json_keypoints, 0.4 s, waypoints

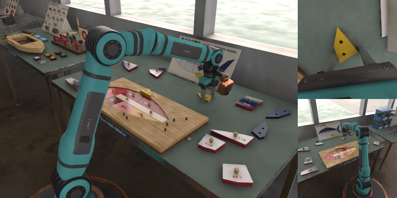R 747 -317 14, 0 0 -100, 94 -33 0, 64. Base. Camera -371 -709 663, 72 49 -49, 55 -83 -3
{"arm": {"points": [746.9, -316.7, 133.5, 707.6, -302.8, 13.4, 786.9, -330.6, 13.7]}, "base": [0.0, 0.0, 0.000]}

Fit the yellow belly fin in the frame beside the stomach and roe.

{"arm": {"points": [747.3, -317.3, 136.1, 715.0, -305.7, 16.2, 779.8, -328.5, 16.1]}, "base": [0.1, -0.1, 0.000]}
